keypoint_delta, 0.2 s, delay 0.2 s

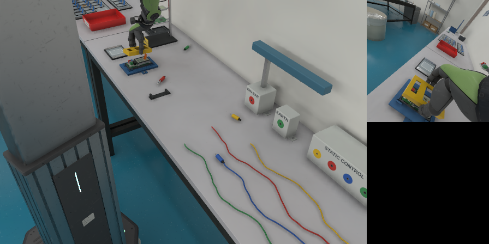R -204 746 1412, -3 99 -14, -55 10 83, 52, tips 15 13 124, 24 80 125, 6 80 125, -10 43 56. Base. Camera 1635, 0 64 77, 100 0 0

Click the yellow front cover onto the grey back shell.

R497535482493511543515496523t502528495i499487498m499486497r500500500 B500500500
